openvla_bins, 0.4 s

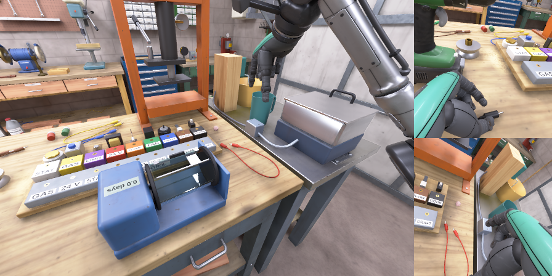R 133 -127 426, -1 83 55, -6 -55 83, 72, tips 15 -12 123, 15 106 124, 6 44 74, -10 40 66, -22 39 59. L -562 242 325, 57 36 73, 56 49 -67, 10, tips 15 -29 124, 15 -64 125, 6 -44 74, -10 -40 66, -21 -39 60. Base. Head -3 27. Camera 415, 1 -83 -56

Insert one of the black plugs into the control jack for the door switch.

128 128 128 128 128 128 190 128 128 128 128 128 128 128 128 128 128 128 128 128 128 128 131 140 140 128 128 128 25 128 128 128 128 128 128 128 128 128 128 128 128 128 128 128 128 128 128 128 128
